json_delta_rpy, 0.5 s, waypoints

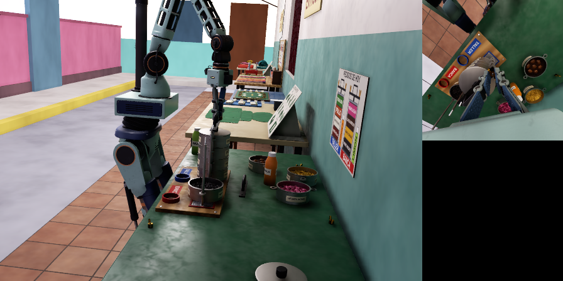R 327 -143 257, 0 0 -100, 50 87 0, 13. Base. Camera 496 -1684 548, -12 96 -25, 99 14 5

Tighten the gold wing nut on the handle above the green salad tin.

{"arm": {"position": {"x": 0.5, "y": -1.1, "z": 3.6}, "rotation": {"roll": 0.0, "pitch": 0.0, "yaw": 3.5}, "grip": 0.18}, "base": {"forward": 0.0, "left": -0.2, "turn_left": 0.0}}
